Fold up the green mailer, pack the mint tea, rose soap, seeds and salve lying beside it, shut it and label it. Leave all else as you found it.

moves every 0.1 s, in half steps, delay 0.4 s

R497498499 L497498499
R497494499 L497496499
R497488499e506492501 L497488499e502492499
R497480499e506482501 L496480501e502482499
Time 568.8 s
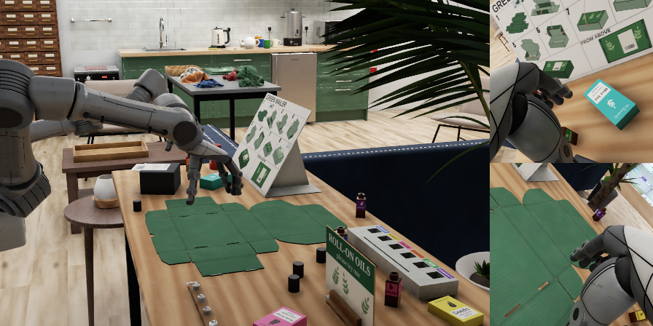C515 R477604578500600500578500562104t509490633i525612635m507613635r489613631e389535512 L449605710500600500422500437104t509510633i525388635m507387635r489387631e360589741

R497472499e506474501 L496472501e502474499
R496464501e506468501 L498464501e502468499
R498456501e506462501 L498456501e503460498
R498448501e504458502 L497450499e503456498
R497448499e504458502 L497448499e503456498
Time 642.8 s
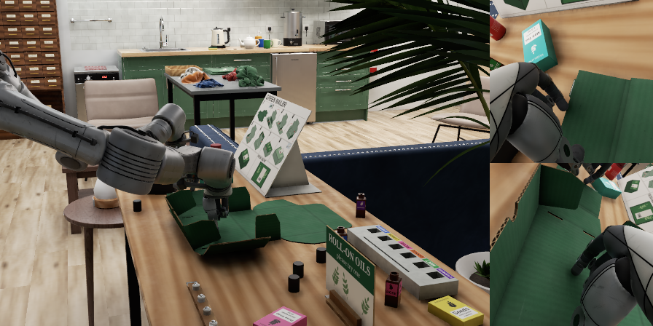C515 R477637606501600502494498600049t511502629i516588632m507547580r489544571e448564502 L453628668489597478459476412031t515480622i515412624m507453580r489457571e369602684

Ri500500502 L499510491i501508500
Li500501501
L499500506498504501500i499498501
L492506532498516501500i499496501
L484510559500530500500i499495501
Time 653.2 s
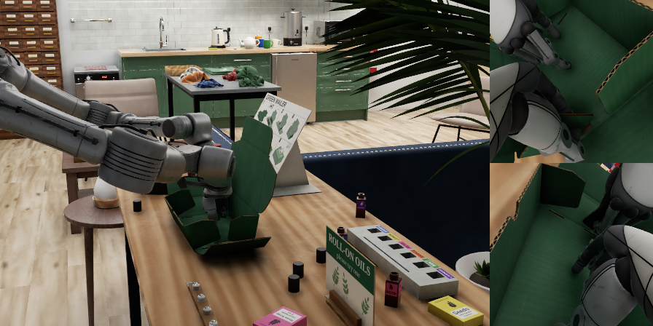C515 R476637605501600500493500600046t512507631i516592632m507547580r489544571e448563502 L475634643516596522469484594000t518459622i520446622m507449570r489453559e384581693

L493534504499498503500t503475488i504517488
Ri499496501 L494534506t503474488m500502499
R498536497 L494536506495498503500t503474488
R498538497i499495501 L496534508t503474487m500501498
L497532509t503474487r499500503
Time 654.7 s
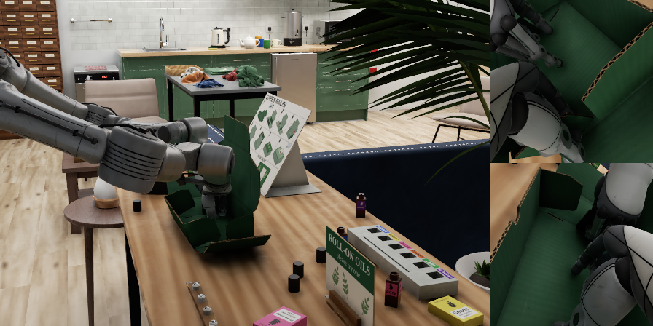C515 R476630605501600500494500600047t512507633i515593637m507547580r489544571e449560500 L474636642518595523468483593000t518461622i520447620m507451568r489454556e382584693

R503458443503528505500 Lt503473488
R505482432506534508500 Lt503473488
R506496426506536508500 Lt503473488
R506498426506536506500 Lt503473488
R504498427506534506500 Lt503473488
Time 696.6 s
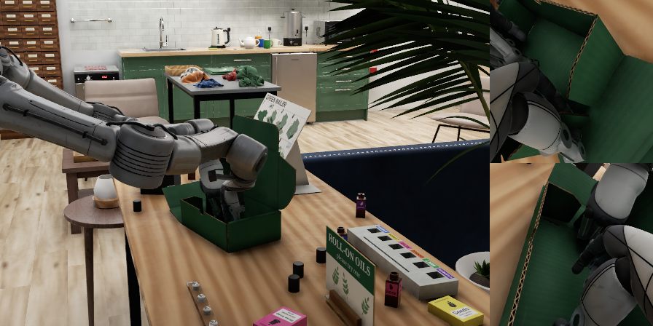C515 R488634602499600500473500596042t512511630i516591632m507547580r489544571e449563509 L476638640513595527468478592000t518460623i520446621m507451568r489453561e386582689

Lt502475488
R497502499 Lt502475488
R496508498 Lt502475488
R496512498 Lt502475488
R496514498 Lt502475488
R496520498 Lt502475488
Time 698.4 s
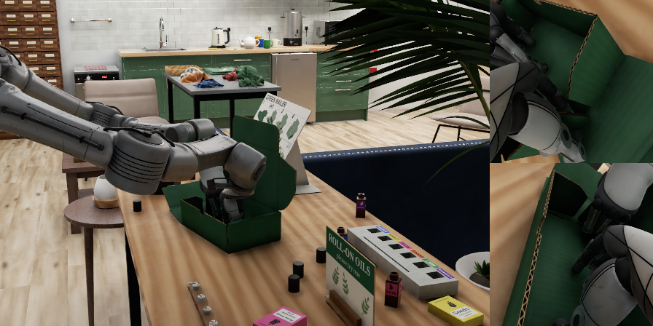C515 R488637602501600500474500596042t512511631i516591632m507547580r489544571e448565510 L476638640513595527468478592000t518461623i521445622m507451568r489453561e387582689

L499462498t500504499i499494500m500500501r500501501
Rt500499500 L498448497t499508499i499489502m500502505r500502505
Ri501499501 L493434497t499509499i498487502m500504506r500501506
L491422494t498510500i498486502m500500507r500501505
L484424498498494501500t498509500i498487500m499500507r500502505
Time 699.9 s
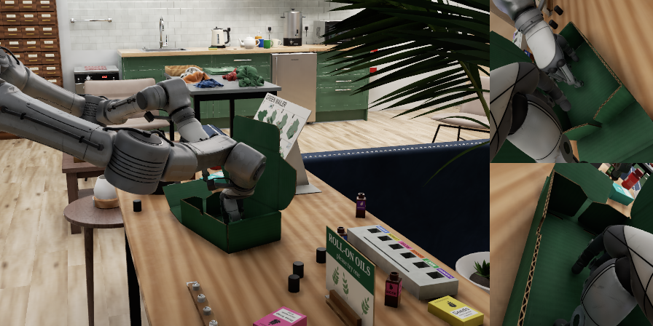C515 R488637602501600500474500597042t512511631i516591632m507547580r489544571e448566510 L462608642508598517436492577051t511496634i516403635m506453580r489456571e375579702

L467496515487468499500
L466498513487468499500
Ri500500501 L466498513488468501500
L467496515488468501500
L467498515487466499500
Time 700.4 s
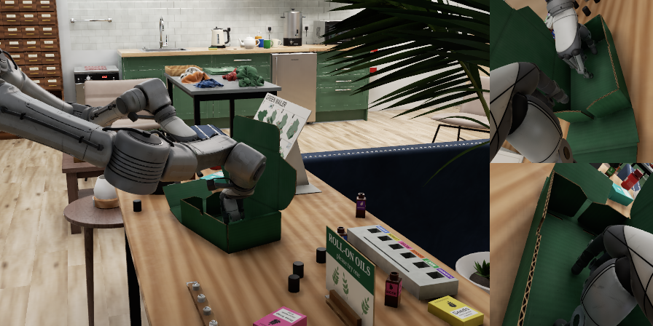C515 R488637602501600501474499596043t512510630i516590632m507547580r489544571e448566510 L452607646506600506415502553073t509510633i516389635m506453580r489456571e362586705

Ri501501500 L470500516487466499500
R497534495t500502501 L472502516488468501500
L478504515489468502500
L482506517491466504500
R495534496 L488510518489466505500
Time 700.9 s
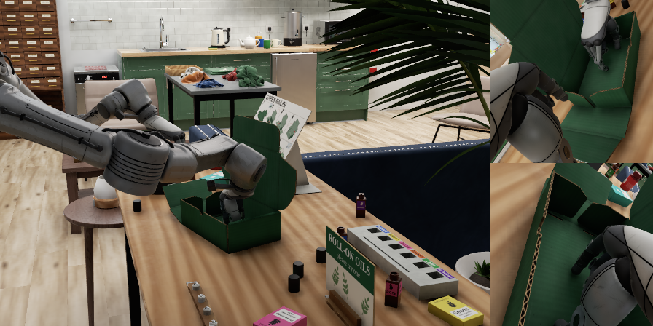C515 R488637602500600501473499596043t512510630i516591632m507547580r489544571e448566510 L443606650507600495403508523074t509511633i517388634m506453580r489456571e349594704

L492512517489468505500
L493514519491468504500
L495514518491466504500
L498516518489466505500
Ri500499501 L501516519490466507500
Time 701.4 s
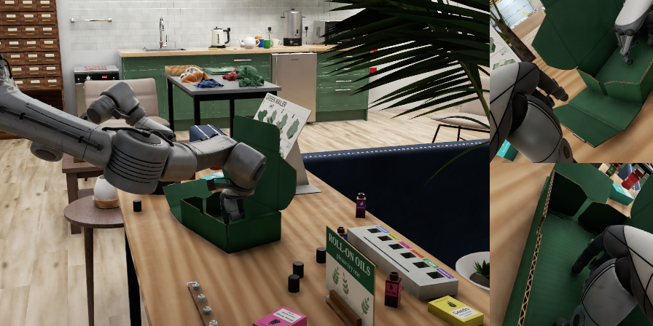C515 R488637602501600500474500597042t512511631i516592632m507547580r489544571e448566510 L438608654507599486401506490074t509511633i517388634m506453580r489456571e342601700

Rt500499500 L499516520490468507500
L498516518490468507500
L500512514493476504500
L502506506
L501502502501498502500
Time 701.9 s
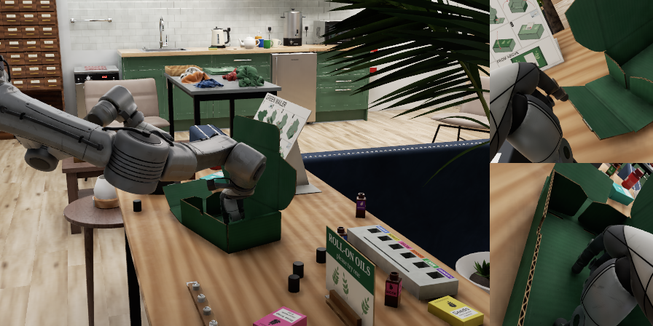C515 R488637602501600500474500596042t512511631i516591632m507547580r489544571e448566510 L437612659508597477409498459074t509511633i517388634m506453580r489456571e340607693

Rt500501500 L502500499
Ri501500501 L502500499500500500500
hold
hold
hold
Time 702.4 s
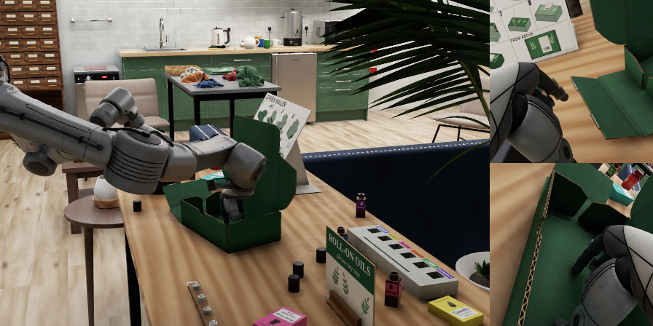C515 R488637602501600500474500596043t512510630i516591632m507547580r489544571e448566510 L436613661509597475414495449074t509511633i517388634m506453580r489456571e340608691

hold
hold
Rt500501501
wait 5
Ri500499501
Rt500499500
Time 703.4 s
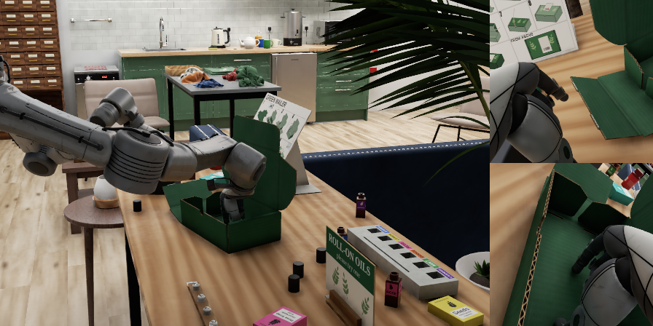C515 R488637602501600500474500596042t512511631i516591632m507547580r489544571e448566510 L436613661509596475414495449074t509511633i517388634m506453580r489456571e340608691

hold
hold
hold
hold
hold
hold
hold
Rt500501500i501500501
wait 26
Ri500500501
hold
hold
hold
hold
hold
hold
hold
hold
hold
hold
Rt500501501
Ri501500501
hold
hold
hold
hold
hold
Rt500500499
hold
hold
hold
hold
Rt500501501
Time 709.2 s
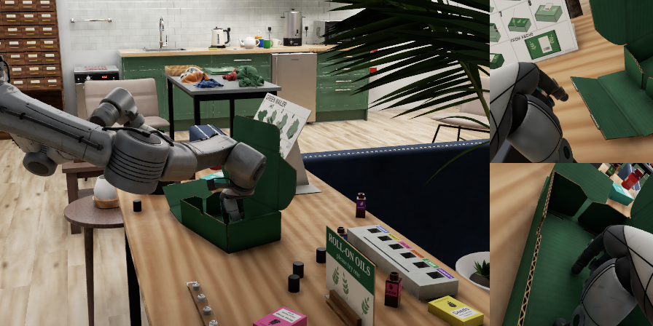C515 R488637602501600500474500596042t512511630i516591632m507547580r489544571e448566510 L436613661509596475414495449074t509511633i517388634m506453580r489456571e340608691

hold
hold
Ri500499501
hold
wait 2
L501536494492496503500
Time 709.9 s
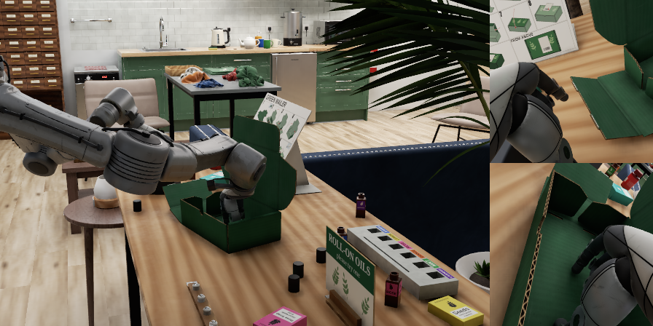C515 R488637602501600500474500596042t512511631i516591632m507547580r489544571e448566510 L436613661509596475414495449074t509511633i517388634m506453580r489456571e340608691

L501572490484492506500
L502584484483490507500
L507576478483492504500
L520554465487494499500
L531532450496496493500
L535516445502498489500
L535508448507500488500
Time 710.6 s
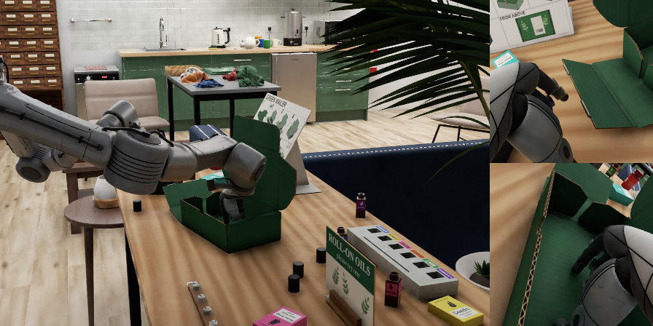C515 R488637602501600500474500596042t512511631i516591632m507547580r489544571e448566510 L437627658507594466417486446074t509511633i517388634m506453580r489456571e334614684

Rt500499500 L529496454509500489500
L524484460512500489500
L521474464520496491500e536504478
L521468464526490492500e549502472
Rt500501500 L522472461525484495500e555502460
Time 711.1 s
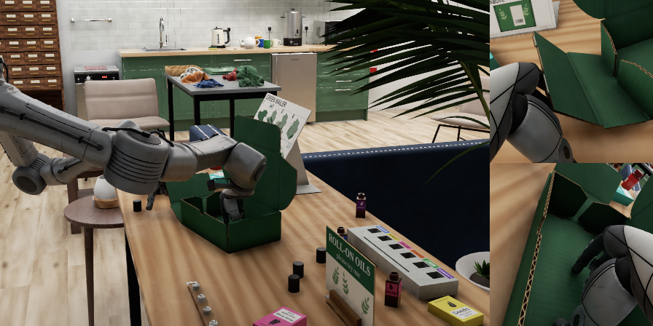C515 R488637602501600500473500596042t512511631i516591632m507547580r489544571e448566510 L445634645514593465417491444074t509511633i517388634m506453580r489456571e340619673

L524478460525484498500
L524482460522484500500
Ri501500501 L523484463517484503500
L524484472514486503500
Rt500501501 L525484480514488500500
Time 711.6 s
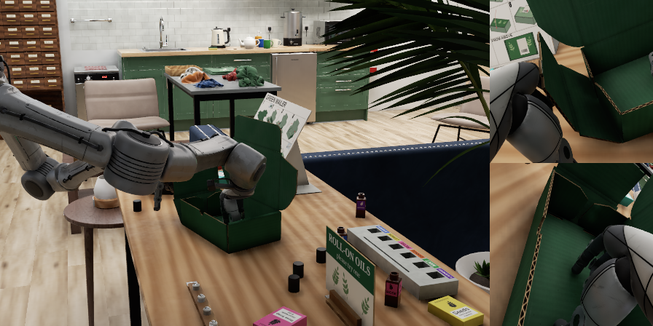C515 R488637602501600501473499596043t512510630i516591632m507547580r489544571e448566510 L451627636523596486423509437074t509511633i516388634m506453580r489456571e352620664

L528484488516492499500
L532482493515498497500
L533484495512500497500
Ri501499500 L531490489509500496500
Rt500499500 L530498480507502500500e530484492
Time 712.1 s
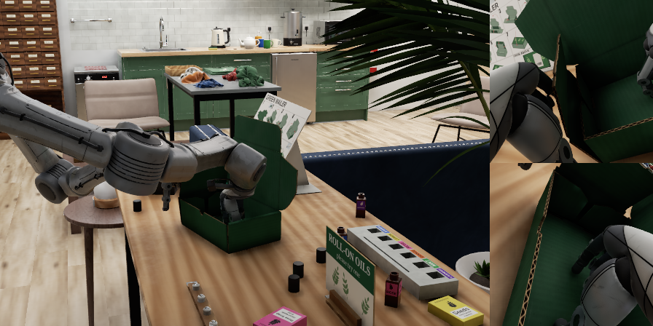C515 R488637602501600501474500596042t512511630i516591632m507547580r489544571e448566510 L457622629523597504432520430074t509511633i516388634m506453580r489456571e366617653

L529502478502506506500i501500500
L524510482492510513500
L520518487483514518500
Ri500499501 L513526498480516523500i504503501
L506528508480516523500
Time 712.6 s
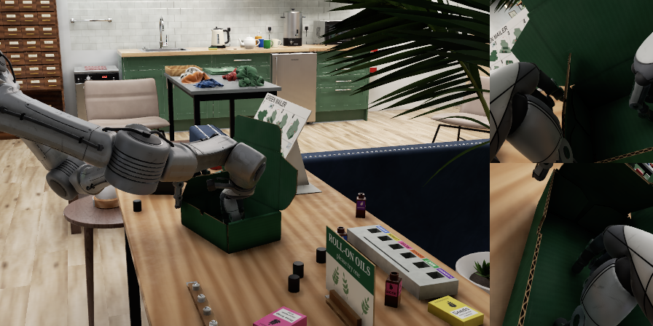C515 R488637602501600500474500596042t512511630i516592631m507547580r489544571e448566510 L466619625525596514432528432074t509511633i515387634m506453580r489456571e374613651

L501518509486510514500i503505502
L499510506493504507500i501507502
Ri501498502 L499506503i500508502
Li499509502
Rt500499501 Li499509502
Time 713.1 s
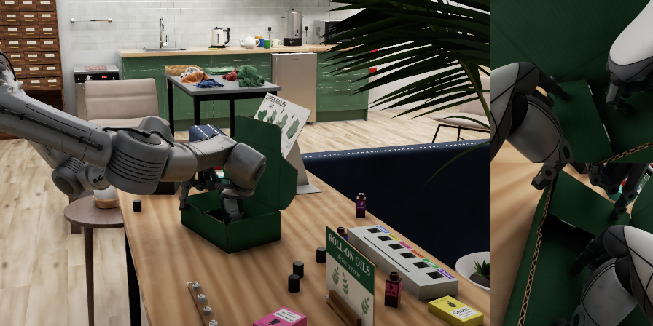C515 R488637602501600500474500596042t512511630i516592631m507547580r489544571e448566510 L469623623509600499422506438075t509511633i518386633m506453580r489456571e376612650

Lt500499500i498510502
Li498511502
L498504504499500503500i497511502e502498511
L492502510498512508500e508486540
L488500515497526514500e507480558
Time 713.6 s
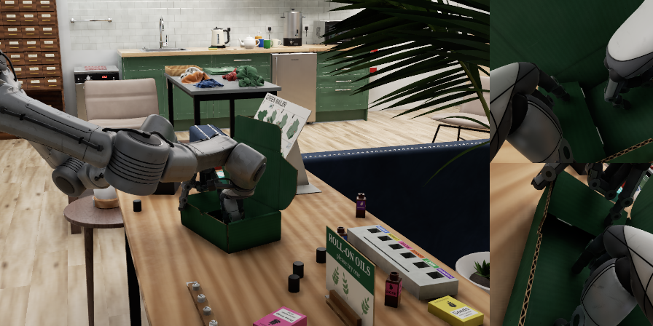C515 R488637602501600501474499596042t512511630i516591632m507547580r489544571e448566510 L469623623508600497421504439073t509511633i519391635m506453580r489456571e376612650

L485498520497532517500
L485498520498532518500i497506501
Ri500498500 L485498520498532518500
Rt500499500 L485498520500532517500i497506501
L485500520499534513500
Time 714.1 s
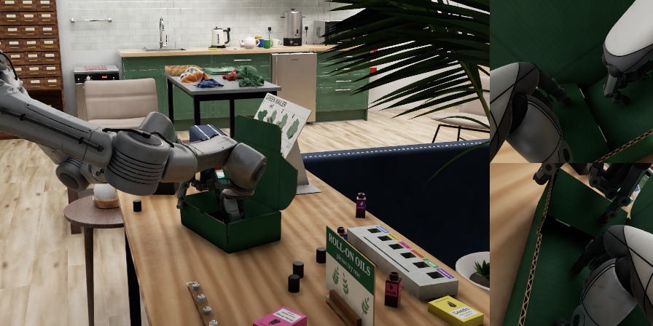C515 R488637602501600501474499596042t512511631i516591632m507547580r489544571e448566510 L467623625502600497413500450068t509510633i518397636m506453580r489456571e378609660

L488502522498534508500
L488504522498534504500
L488506522499534503500
L487506523501536504500
L487506523501536504500
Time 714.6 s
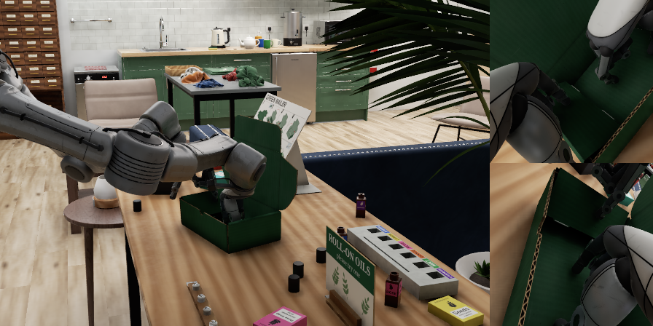C515 R488637602501600500473500596042t512510630i516591632m507547580r489544571e448566510 L463621629489599498402489481069t509510633i517395636m506453580r489456571e377605670

L490506521499534503500
L493506522498534501500i498511502
L493508522497534499500
L496510522496534498500
L496510522498536497500
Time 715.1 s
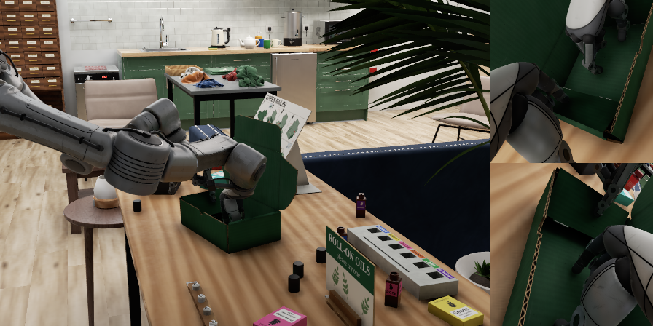C515 R488637602501600500473500596042t512510630i516591632m507547580r489544571e448566510 L461621633488599503402488516071t509510633i516391635m506453580r489456571e373602680

L496510522498536497500i500513503
L497508521496536498500
Rt500500501i501499501 L500510522496536498500i501514503
L502510521496536498500i502514503
L503510519496534498500
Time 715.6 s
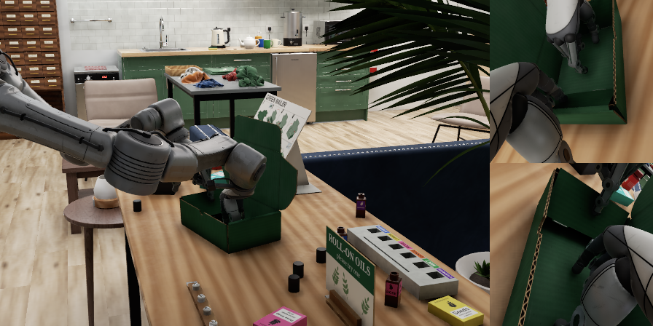C515 R488637602501600500473500596042t512510630i516591632m507547580r489544571e448566510 L461622638494600504413492549073t509510633i514389634m506453580r489456571e370598689

Ri501498501 L505512518496534498500i503514504
Rt500499501 L505510518496534498500i504514504
L500508514497522499500
Li504515504
Rt500499500 Li504515504
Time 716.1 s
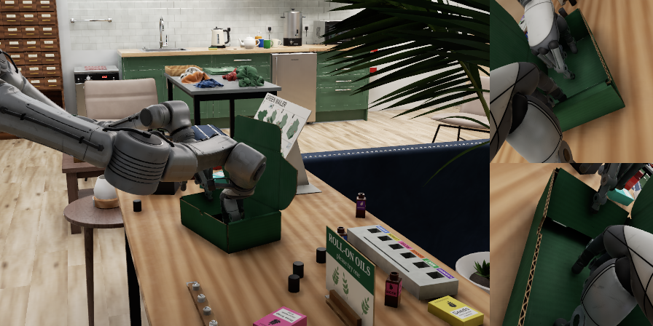C515 R488637602501600500474500596042t512511631i516591632m507547580r489544571e448566510 L463623642500600501434499575073t509510633i514388634m506453580r489456571e370592694

Li504515504
R496532493 Li504515504
hold
L495506503i504515504
L497508499
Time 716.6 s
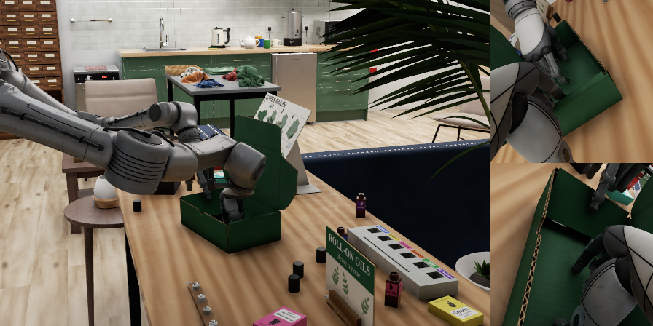C515 R488637602501600500474500596042t512511631i516591632m507547580r489544571e448566510 L464624643502600499444502583073t509510633i515387634m506453580r489456571e371590696

L499510496502502503500
L499512496506502506500
L501514497510502508500
L502514496513502508500
L502512496513500508500i500508501
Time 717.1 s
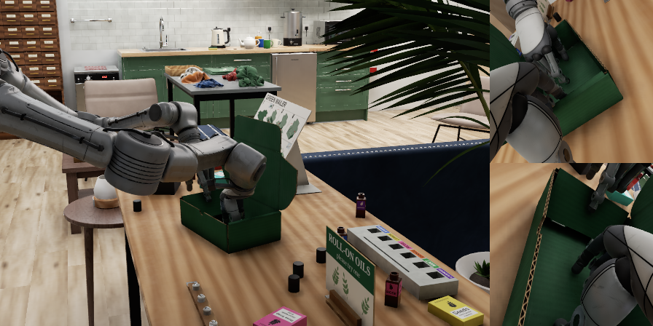C515 R488637602501600500474500596042t512511630i516591632m507547580r489544571e448566510 L464624643501600499443501582072t509510633i517390635m506453580r489456571e372590695

R495534496 L502512496513500508500
L502514496510500508500m500499501
L501514497507500507500i499503500m500499502
Li498502500
hold
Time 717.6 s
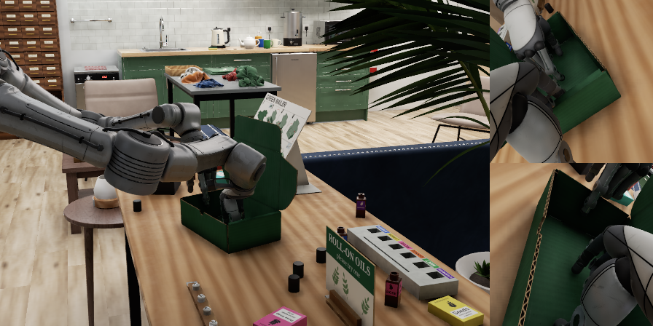C515 R488637602501600501474500596042t512511630i516591632m507547580r489544571e448566510 L464625642496600507444492582068t509510633i519398637m507454579r489456571e377588693

Ri500500501 Li498503501m500498503
Li500501501
R496534493 Li507505500m500498502
Ri501500501 Li507505500
hold
